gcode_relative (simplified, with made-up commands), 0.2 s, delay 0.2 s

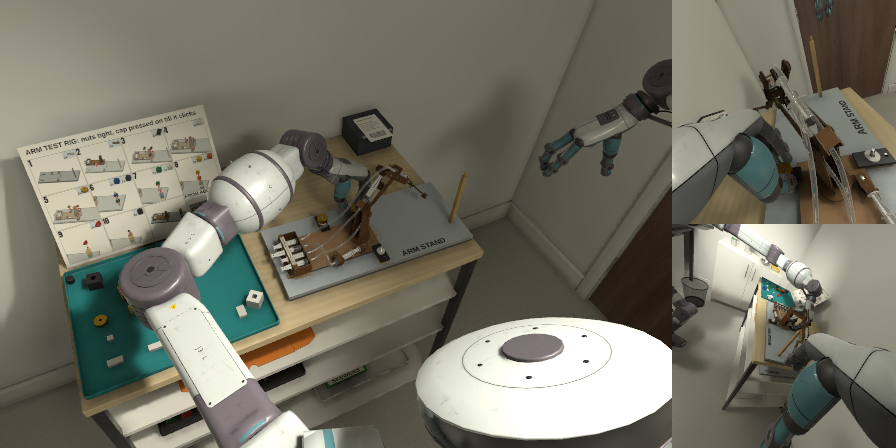R 804 -449 223, 0 1 -100, 9 100 1, 119, tips 21 -14 152, 30 130 154, 6 130 155. L 867 72 62, -15 -11 -98, -58 82 0, 17, tips 24 -37 153, 33 -74 153, 8 -75 153. Base. Camera -36 240 1015, 66 -9 -75, -10 -99 4

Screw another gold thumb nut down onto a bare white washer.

T2 G91 G1 X0.0 Y-0.5 Z0.1 A0.0 B-0.4 C-8.3 S3.7
T2 M100 (thumb) 1.3 13.6 4.1
T2 M100 (index) 0.5 -2.9 -0.1
T2 M100 (middle) 0.1 -4.1 1.2
